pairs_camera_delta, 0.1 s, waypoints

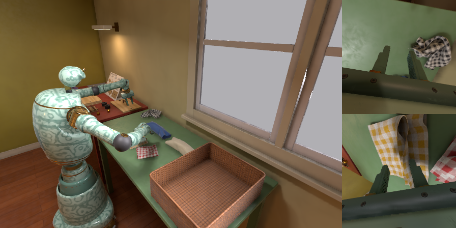R -262 195 1408, -38 44 81, 42 86 -28, 41. L -391 -101 1756, 13 84 52, 83 -38 41, 37. Base. Camera 819, 0 -90 -43

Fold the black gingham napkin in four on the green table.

R: position x=+15 y=+5 z=-21 rotation rx=+0.9 ry=-0.5 rz=-0.1 | L: position x=-1 y=+0 z=+0 rotation rx=+0.4 ry=+0.0 rz=-0.5 grip=+1 | base forward=+0 left=+0 turn_left=+0.0
